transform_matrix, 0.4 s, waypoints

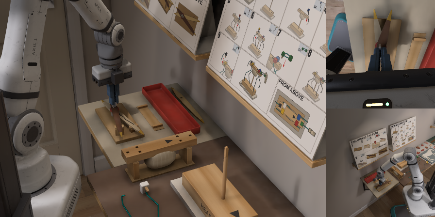R 415 -169 927, -1 0 -100, 62 -79 -1, 3. Base. Camera -977 -483 1802, 84 10 -54, 11 -99 -1
matrix: 0.786 0.618 -0.010 0.415 0.618 -0.787 0.002 -0.169 -0.007 -0.008 -1.000 0.927; gripper: 0.003
base: 0.000 0.000 0.000

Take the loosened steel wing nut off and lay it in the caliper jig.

matrix: 0.616 0.788 -0.003 0.415 0.788 -0.616 0.000 -0.170 -0.002 -0.002 -1.000 0.939; gripper: 0.000
